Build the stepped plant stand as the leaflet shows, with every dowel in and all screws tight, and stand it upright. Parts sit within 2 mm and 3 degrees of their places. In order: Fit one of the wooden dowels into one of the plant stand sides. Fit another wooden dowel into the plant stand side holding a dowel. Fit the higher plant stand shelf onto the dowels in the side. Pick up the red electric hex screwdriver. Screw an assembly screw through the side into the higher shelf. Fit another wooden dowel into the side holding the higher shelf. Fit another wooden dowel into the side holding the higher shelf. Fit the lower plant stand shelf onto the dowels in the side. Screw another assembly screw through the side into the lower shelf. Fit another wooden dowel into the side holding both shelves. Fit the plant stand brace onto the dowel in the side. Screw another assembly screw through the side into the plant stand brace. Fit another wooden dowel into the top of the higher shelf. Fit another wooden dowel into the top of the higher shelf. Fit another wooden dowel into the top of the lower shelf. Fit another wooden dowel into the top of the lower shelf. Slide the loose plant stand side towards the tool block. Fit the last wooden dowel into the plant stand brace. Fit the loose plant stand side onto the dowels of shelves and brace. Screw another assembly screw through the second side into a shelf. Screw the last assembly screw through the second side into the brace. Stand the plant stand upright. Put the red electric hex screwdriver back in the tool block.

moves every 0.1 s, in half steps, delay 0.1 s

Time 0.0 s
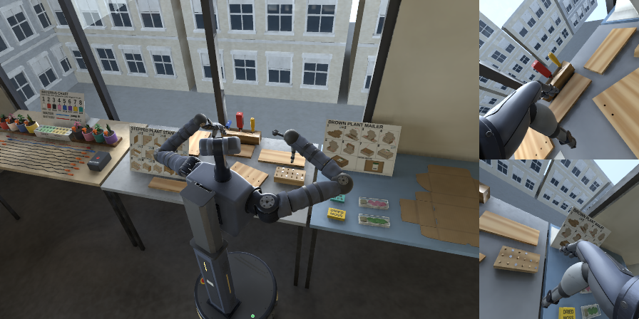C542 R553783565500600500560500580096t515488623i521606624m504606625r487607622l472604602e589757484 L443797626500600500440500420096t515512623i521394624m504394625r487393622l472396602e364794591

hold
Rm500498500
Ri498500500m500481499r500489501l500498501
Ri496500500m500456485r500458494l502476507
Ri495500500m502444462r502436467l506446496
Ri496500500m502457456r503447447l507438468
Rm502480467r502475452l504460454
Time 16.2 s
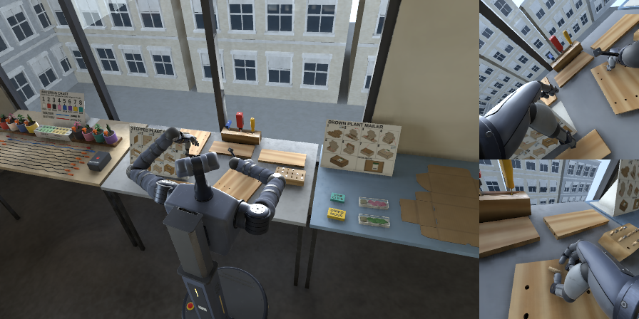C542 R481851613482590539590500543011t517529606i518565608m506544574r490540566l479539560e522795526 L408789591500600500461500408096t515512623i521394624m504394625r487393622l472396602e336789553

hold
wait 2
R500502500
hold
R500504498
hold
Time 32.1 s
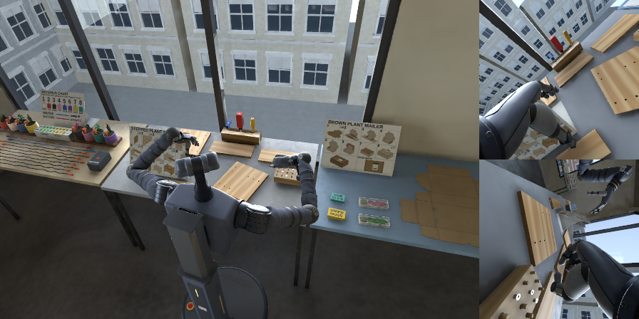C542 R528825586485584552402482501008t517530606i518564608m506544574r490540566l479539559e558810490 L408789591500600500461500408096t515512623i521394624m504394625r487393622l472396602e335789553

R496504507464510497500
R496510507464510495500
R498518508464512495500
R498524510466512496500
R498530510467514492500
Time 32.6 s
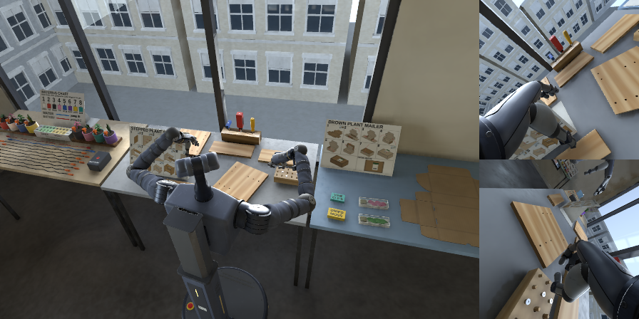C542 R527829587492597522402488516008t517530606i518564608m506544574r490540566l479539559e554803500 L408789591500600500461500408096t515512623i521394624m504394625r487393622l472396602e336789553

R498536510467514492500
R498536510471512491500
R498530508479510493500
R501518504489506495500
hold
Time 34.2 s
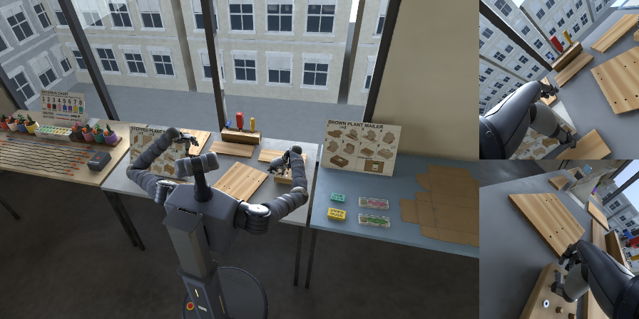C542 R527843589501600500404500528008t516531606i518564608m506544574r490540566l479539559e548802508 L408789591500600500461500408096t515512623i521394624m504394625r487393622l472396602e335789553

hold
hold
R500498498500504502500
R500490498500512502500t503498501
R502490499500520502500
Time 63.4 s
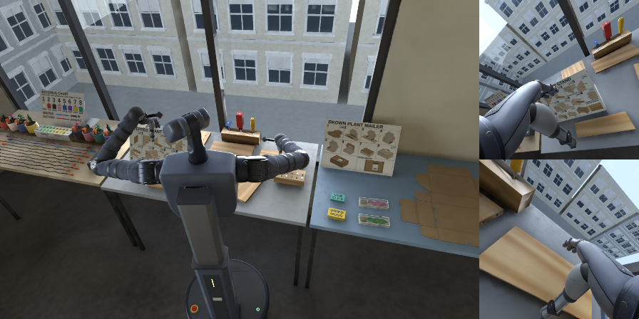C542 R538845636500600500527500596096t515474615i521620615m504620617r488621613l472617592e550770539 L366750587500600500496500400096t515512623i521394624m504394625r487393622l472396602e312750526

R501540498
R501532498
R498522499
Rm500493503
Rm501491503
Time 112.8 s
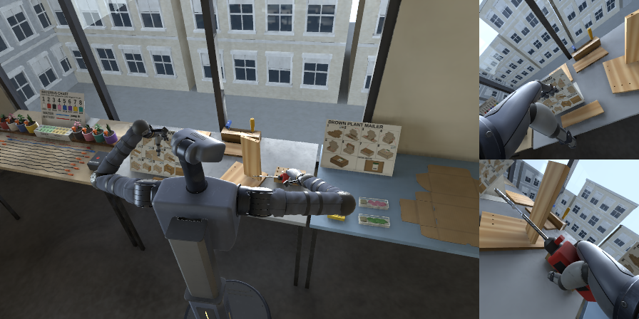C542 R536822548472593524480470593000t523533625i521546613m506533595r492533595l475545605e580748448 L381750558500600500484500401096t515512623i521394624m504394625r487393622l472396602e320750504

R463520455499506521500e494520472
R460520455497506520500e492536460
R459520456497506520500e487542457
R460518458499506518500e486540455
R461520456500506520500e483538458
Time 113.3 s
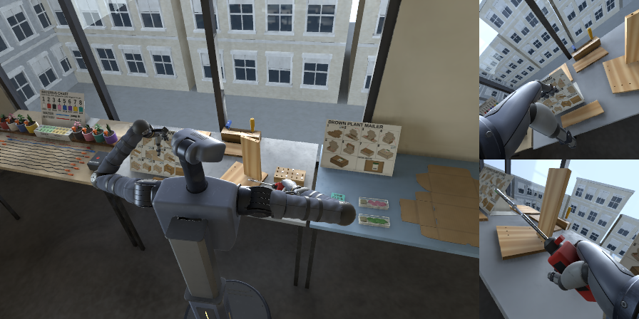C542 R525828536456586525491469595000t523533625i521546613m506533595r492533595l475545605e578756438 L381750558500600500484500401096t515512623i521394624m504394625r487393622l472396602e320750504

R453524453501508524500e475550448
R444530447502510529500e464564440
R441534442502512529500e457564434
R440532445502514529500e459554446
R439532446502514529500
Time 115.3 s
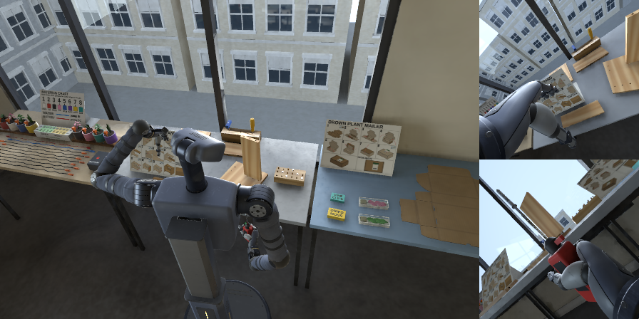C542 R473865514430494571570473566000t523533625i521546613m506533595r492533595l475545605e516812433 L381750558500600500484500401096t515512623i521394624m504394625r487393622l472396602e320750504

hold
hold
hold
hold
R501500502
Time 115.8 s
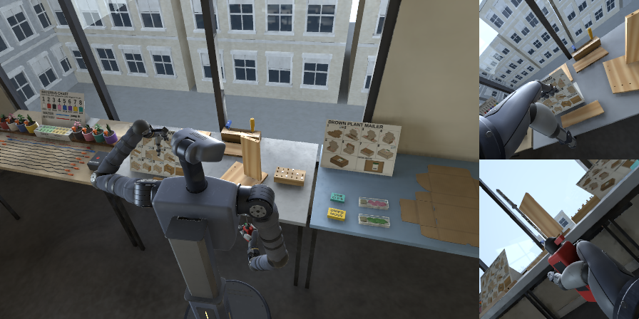C542 R473865514430494571570473566000t523533625i521546613m506533595r492533595l475545605e516812433 L381750558500600500484500401096t515512623i521394624m504394625r487393622l472396602e320750504

hold
hold
hold
hold
hold
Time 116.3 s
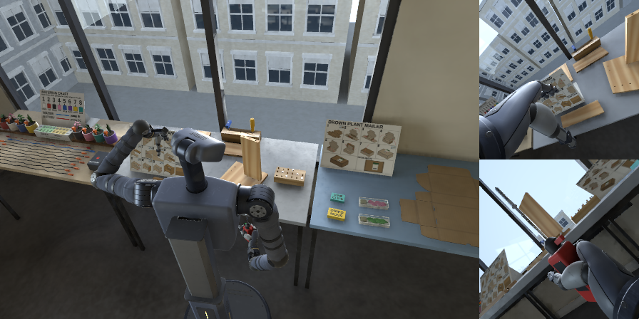C542 R473865514430494571570473566000t523533625i521546613m506533595r492533595l475545605e516812433 L381750558500600500484500401096t515512623i521394624m504394625r487393622l472396602e320750504

hold
hold
hold
R500506500e502506499 L500506500e500506500
R500516500e502518499 L500518500e500518500
R500528500e502530499 L500530500e500530500
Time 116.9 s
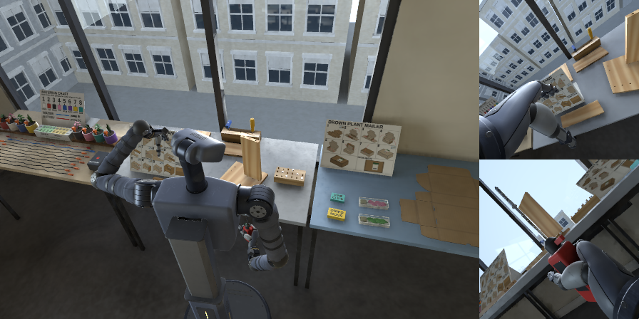C542 R473867514430494571570473566000t523533625i521546613m506533595r492533595l475545605e516813433 L381752558500600500484500401096t515512623i521394624m504394625r487393622l472396602e320752504

R500538500e500538500 L500538500e499538498
R500548500e494542505 L499546498e496542495
R500550500e490544507 L499550498e497542492
R499544498e497542502 L500544500e498540497
R499540498e502540499 L500540500e500540500
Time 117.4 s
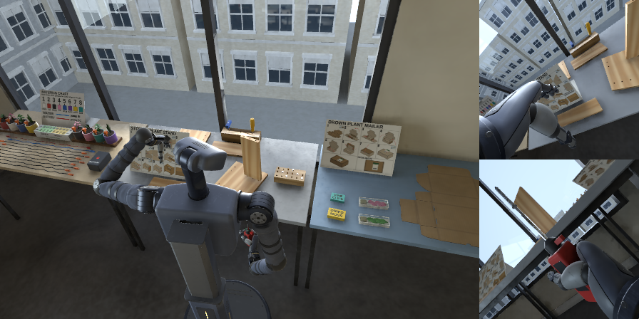C542 R473879514430494571570473566000t523533625i521546613m506533595r492533595l475545605e514824435 L381764558500600500484500401096t515512623i521394624m504394625r487393622l472396602e319762502

R500536500e505540496 L500536500e501540502
R500538500e503540498 L502538499e500540500
R500538500e503540498 L500538500e501540502
R500540500e502540499 L499540498e500540500
R500538500e503540498 L500540500e500540500
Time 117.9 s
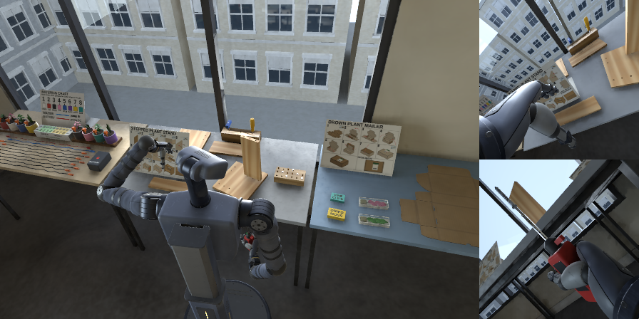C542 R473890514430494571570473566000t523533625i521546613m506533595r492533595l475545605e514835435 L381775558500600500484500401096t515512623i521394624m504394625r487393622l472396602e319773503

R500538500e502540499 L500540500e500540500
R500536500e502538496 L500536500e500538500
R500538500e500538497 L500538500e500538500
R500538500e502540499 L499538498e500538500
R500538500e503540498 L499538498e500538500
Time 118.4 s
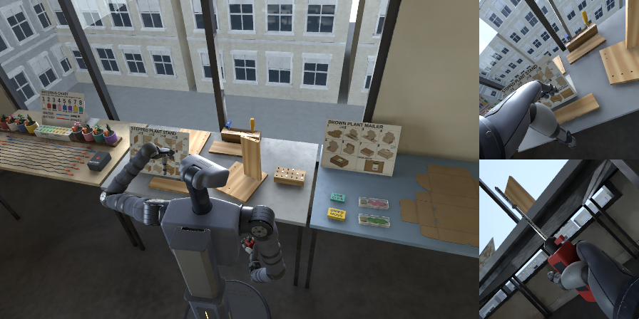C542 R473901514430494571570473566000t523533625i521546613m506533595r492533595l475545605e514846435 L381785558500600500484500401096t515512623i521394624m504394625r487393622l472396602e319784502

R500538500e505540496 L500538500e501538502
R502538499e505540496 L500538500e501540502
R500538500e502540499 L502540499e500540500
R499536498e504538495 L502536499e501538502
R500526500e513536487 L500526500e503536508
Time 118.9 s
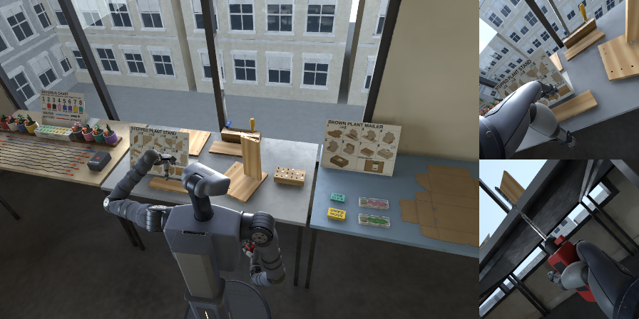C542 R473911514430494571570473566000t523533625i521546613m506533595r492533595l475545605e514856434 L381796558500600500484500401096t515512623i521394624m504394625r487393622l472396602e319794503

R502514499e513526487 L500514500e503524508
R500504500 Le504510505
hold
R500500500
hold
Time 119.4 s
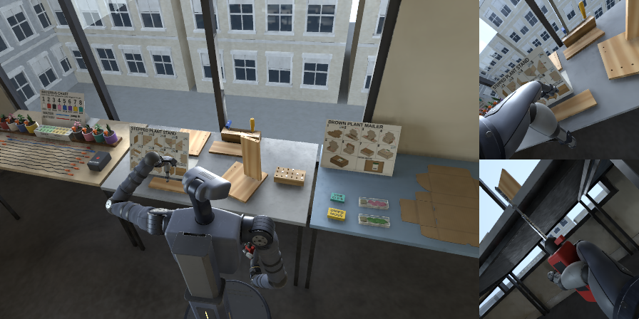C542 R473913514430494571570473566000t523533625i521546613m506533595r492533595l475545605e516859433 L381797558500600500484500401096t515512623i521394624m504394625r487393622l472396602e320798504

hold
L532492506500506490500t500493501i500507501m500508500r500508500l500505503e509492515
L564480511497514480500t500489501i500512501m500512500r500512500l500509505e522496536
L585470518499518476500t500488501i500512501m500512500r500512500
L593466522499518476500t500487500i500512500m500512500r500512500l501510504
L595462525500516477500t500488500i500512500m500512500r500512500l501510503
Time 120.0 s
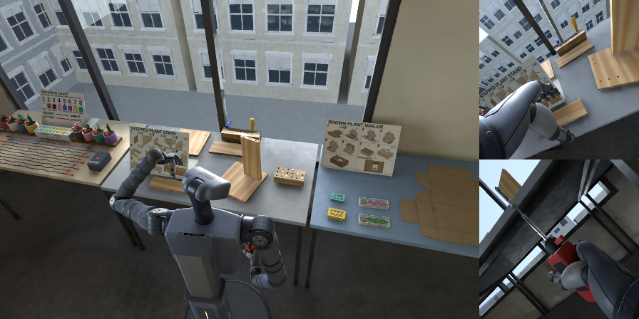C542 R473913514430494571570473566000t523533625i521546613m506533595r492533595l475545605e516859433 L396793561514599498474502403079t515501624i521407626m504406625r488405622l472404607e329798515

L594458526500516480500t500488500i500511500m500512500r500512500l501509502
L593458529499516483500i500502500m500502500r500506500l500506501
L593456529502514486500t501474496i500511499m500506499r500504500l500505500
L592454531503512488500t500497500i500502500m500501500
L592454531503512490500t501479496i500515498m500510499
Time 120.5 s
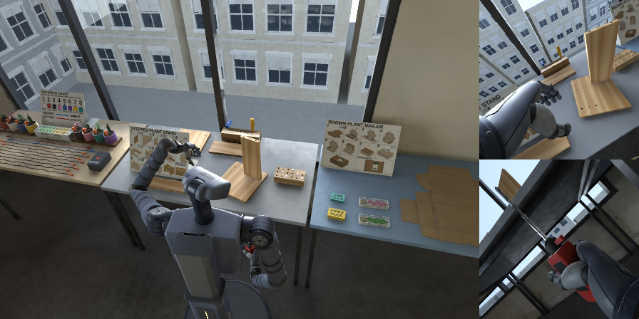C542 R473913514430494571570473566000t523533625i521546613m506533595r492533595l475545605e516859433 L422781568529596495461507408044t515478623i521421625m504418625r488418622l473416609e349796532

L593456532504510495500t499511501i500497500m500501500
L593458532505508496500
L594458531504508499500
L596460532505508504500
L597464534505508506500
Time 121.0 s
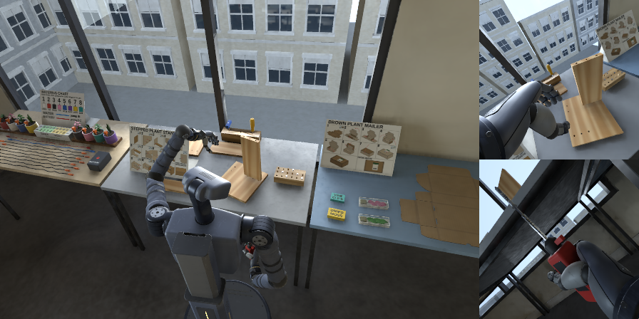C542 R473913514430494571570473566000t523533625i521546613m506533595r492533595l475545605e516859433 L447769577531595494453510412050t515485624i521420625m504420625r488419622l473418609e372784542

L598470533506506508500
L603476532507506512500e585430505
L604482531506504518500e588418496
L606494530507502522500e603424486
L606506527507502525500e616436474
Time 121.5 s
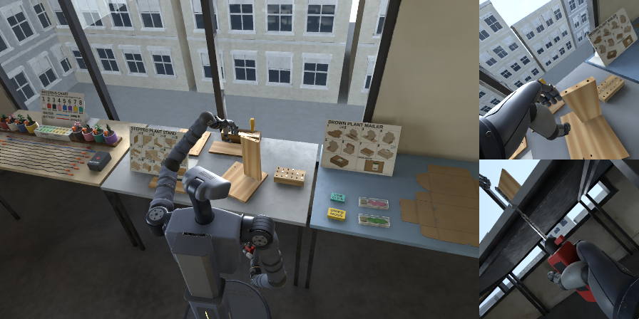C542 R473913514430494571570473566000t523533625i521546613m506533595r492533595l475545605e516859433 L474763586518598496447506416051t514486624i521420625m504420625r488419622l473418609e397766543

L593514522507502525500e604440465
L569516515506500521500e583446464
L536510508504500512500e549468475
hold
hold
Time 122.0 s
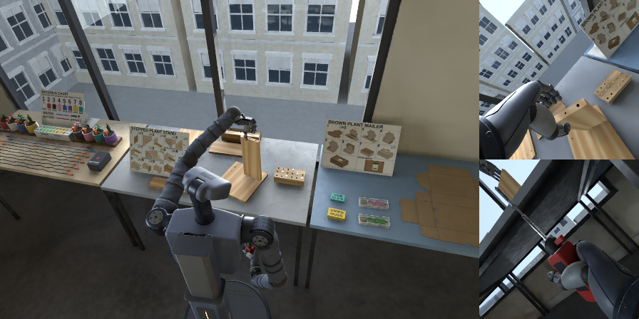C542 R474913514430494571570473566000t523533625i521546613m506533595r492533595l475545605e516859432 L492766590499600500445499417051t514486624i521420625m504420625r488419622l473418609e416755535

L497500502
hold
hold
L497520500e487508510
L496542501e474516515
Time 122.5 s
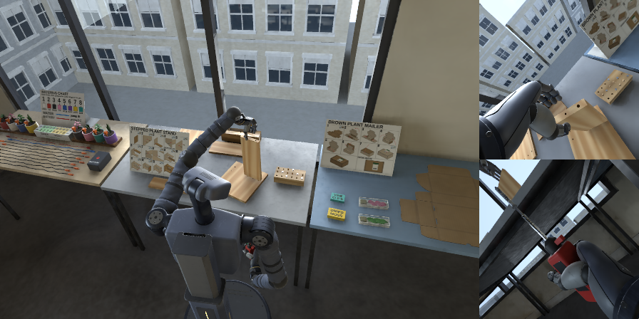C542 R474913514430494571570473566000t523533625i521546613m506533595r492533595l475545605e516859432 L492766591500600500445500417051t514486624i521420625m504420625r488419622l473418609e416755536

L497556502e468516514
L500560500e469510512
L500560497e474510512
L499558498e479520511
L498554501
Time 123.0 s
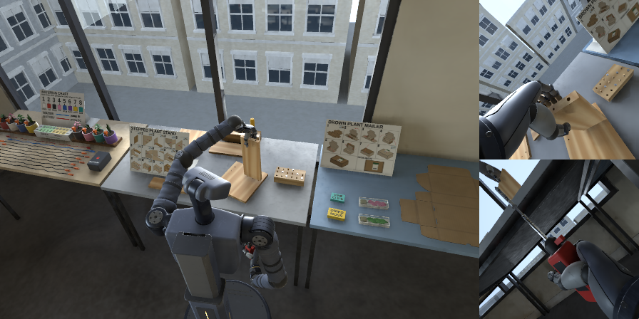C542 R474913514430494571570473566000t523533625i521546613m506533595r492533595l475545605e516859433 L491782591500600500445500417051t514486624i521420625m504420625r488419622l473418609e407759540

L498546501
L500526500
L500508497
hold
hold
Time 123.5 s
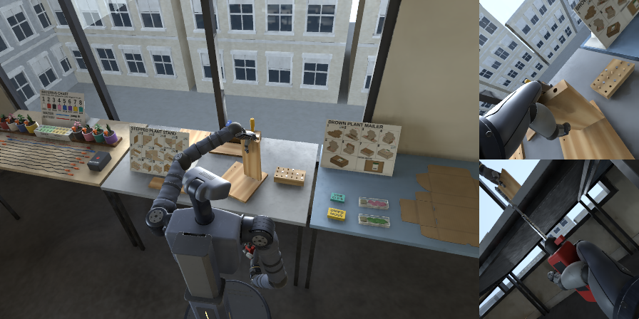C542 R474913514430494571570473566000t523533625i521546613m506533595r492533595l475545605e516859433 L491790591500600500445500417051t514486624i521420625m504420625r488419622l473418609e406763541

hold
hold
Lt501495500i500505500m500504500r500505500l500505500
hold
Lt500495500i500505500m500504500r500505500l500505500
Lt500496500i500505500m500504500r500505500l500505500
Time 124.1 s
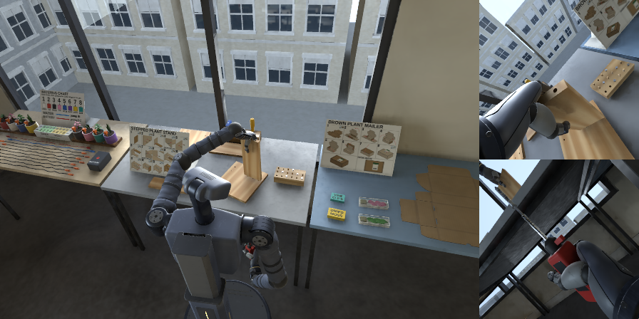C542 R473913514430494571570473566000t523533625i521546613m506533595r492533595l475545605e516859433 L491790591500600500445500417043t515482624i521425625m504424625r488423622l473422609e406763541

Li500504500m500504500r500505500l500505500
Lt500497500i500504500m500504500r500505500l500505500
Lt500497500i500504500m500504500r500505500l500505500
Lt500497500i500504500m500504500r500505500l500505500
Lt500497500i500504500m500504500r500505500l500505500
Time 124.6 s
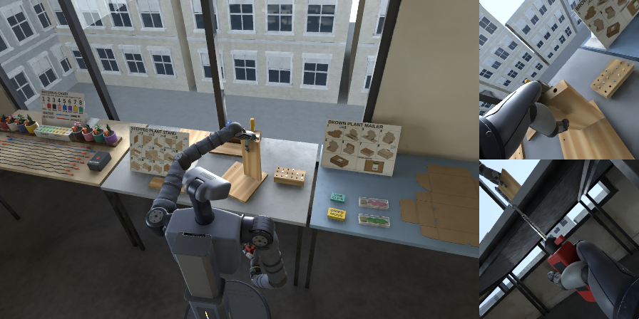C542 R473913514430494571570473566000t523533625i521546613m506533595r492533595l475545605e516859433 L491790591500600500445500417032t515477624i521431625m504430625r488431622l473430609e406763541

Lt500497500i500504500m500504500r500505500l500505500
Lt500497500i500504500m500504500r500505500l500505500
Lt500496500i500504500m500504500r500505500l500505500
Lt500496500i500504500m500504500r500505500l500505500
Lt500496500i500504500m500504500r500505500l500505500
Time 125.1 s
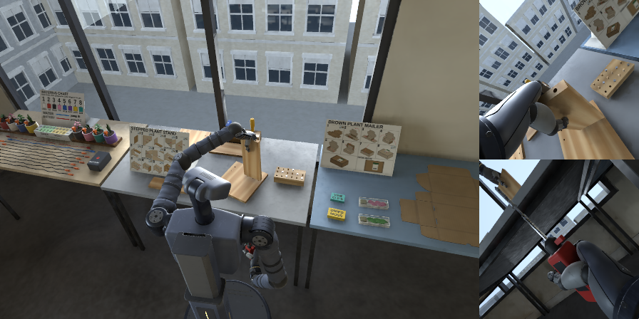C542 R473913514430494571570473566000t523533625i521546613m506533595r492533595l475545605e516859433 L491790591500600500445500417021t515473624i521437625m504436625r488438622l472438609e406763541

Lt500496500i500504500m500504500r500505500l500505500
Lt500496500i500505500m500504500r500501500l500505500
Lt500501500i500505500m500504500l500505500
Li500503500m500504500l501500500
Li500499500m500504501
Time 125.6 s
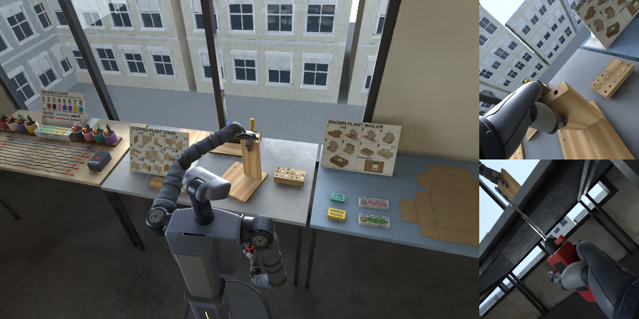C542 R473913514430494571570473566000t523533625i521546613m506533595r492533595l475545605e516859433 L491789591500600500445500417016t515473625i521442626m504441625r488441622l472443610e406763541

Lm500504501
Lt500490498i500505498m500501499r500502499l500501500
Lt502477493i499513495m500505496r500503499
Lt503466487i499519493m500508494r500504498l500502499
Lt504465485i499519492m501510494r501504498l500503499
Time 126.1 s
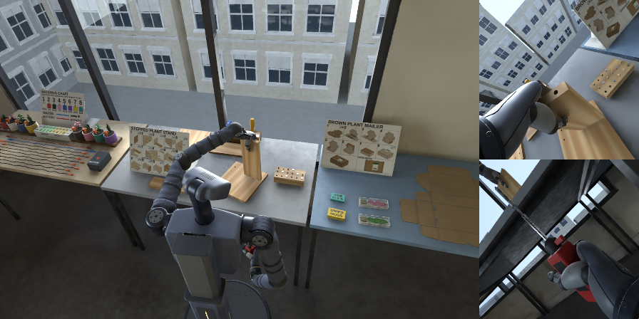C542 R473913514430494571570473566000t523533625i521546613m506533595r492533595l475545605e516859433 L491790591500600500445500417012t515470624i521443625m504442625r487442621l473442609e406763541

Li499519492m501510495
Ll500502500
Lr500503499
Ll501503499
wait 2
L500504500
L500510500
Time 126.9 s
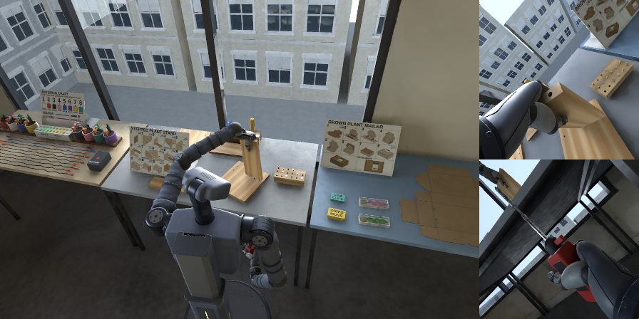C542 R473913514430494571570473566000t523533625i521546613m506533595r492533595l475545605e516859433 L491791591500600500444500417012t515470624i522443625m505443625r488442621l473443609e406764541

L499506498
L498512497l500501500
L499518498
L498522501
L497526502
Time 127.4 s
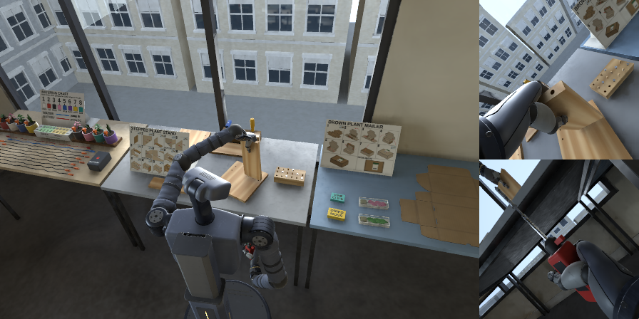C542 R474913514430494571570473566000t523533625i521546613m506533595r492533595l475545605e516859433 L492792591501600501444501417012t515470624i522443625m505443624r488442621l474442609e405765541

L494530502
L485534509
L472538516m500509497l499502499
L472542516
L479540511
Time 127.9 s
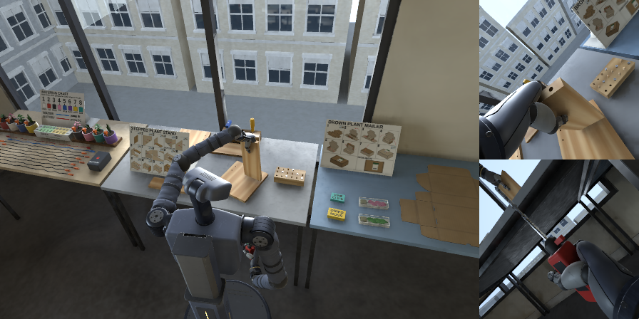C542 R474913514430494571570473566000t523533625i521546613m506533595r492533595l475545605e516859433 L490793592501600502444502417012t517469624i522443625m504442625r488442621l473443609e403766542

L508544494
L534548482
L533550480
L522550486
L501552502
